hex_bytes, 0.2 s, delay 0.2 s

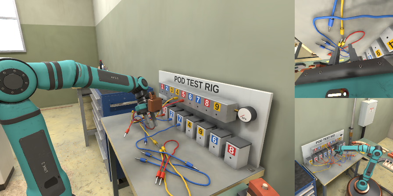R 19 376 778, 32 85 -41, 79 1 62, 27. Camera 479, -1 28 96, 100 2 0

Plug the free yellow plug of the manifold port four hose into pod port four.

8047F77F8800800800C1A
